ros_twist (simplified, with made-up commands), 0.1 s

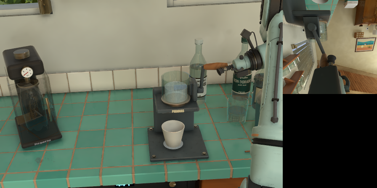R 282 -582 301, 96 15 -25, -20 96 -20, 40. Camera 456 412 738, 6 -89 -46, -100 -4 -5

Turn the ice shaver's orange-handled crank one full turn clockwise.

twist: {linear: {x: 0.011, y: -0.161, z: 0.010}, angular: {x: 0.70, y: 0.67, z: -0.05}}
gripper: {position: 0.040}
